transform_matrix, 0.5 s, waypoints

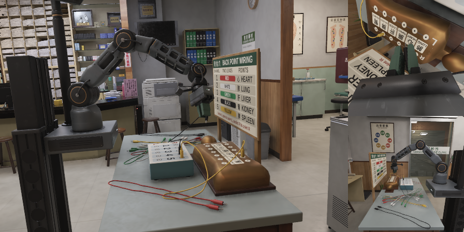R 573 -224 212, 2 -49 -87, -47 76 -45, 11. Base. Camera 323 -1284 390, 11 98 -16, 99 -12 -6
matrix: -0.882 -0.471 0.024 0.573 -0.420 0.761 -0.495 -0.224 0.215 -0.446 -0.869 0.212; gripper: 0.011
base: 0.000 0.000 0.000

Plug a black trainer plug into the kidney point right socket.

matrix: -0.970 0.056 0.237 0.623 -0.010 0.963 -0.268 -0.363 -0.243 -0.262 -0.934 0.199; gripper: 0.000
